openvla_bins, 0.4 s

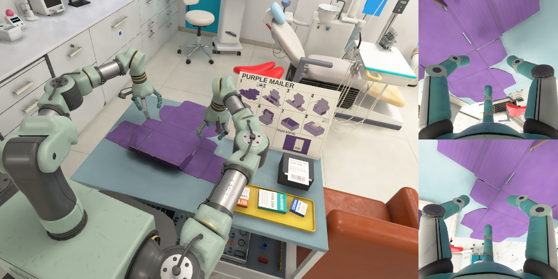R 3 -30 1075, -20 62 76, -89 -44 12, 76, tips 0 -46 147, 40 23 147, -40 23 146. L -266 -131 1144, 8 72 69, -91 -23 35, 76, tips 0 46 147, 40 -23 147, -40 -23 147. Base. Camera 809, 9 -72 -69

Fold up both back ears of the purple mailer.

122 151 151 129 129 127 136 128 128 128 128 128 128 128 128 128 127 152 151 128 128 128 137 128 128 128 128 128 128 128 128 128 128 128 128
